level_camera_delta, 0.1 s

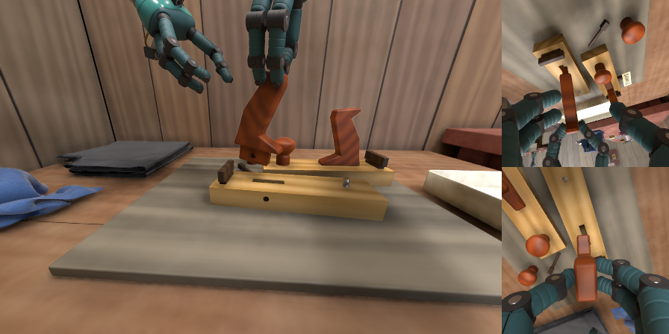R 30 -37 255, -14 99 2, -43 -5 -90, 17, tips 0 -17 145, 12 17 146, -12 17 146. L -64 -44 325, 62 76 -17, 47 -19 86, 52, tips 0 36 146, 12 -34 147, -12 -34 146. Base. Head -5 20. Camera 155, 0 34 94, 100 0 0

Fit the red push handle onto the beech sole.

R504499496501484492485t500530484i500476490m500474488 L500500500500500500501t500500500i500500500m500500500 B500500500
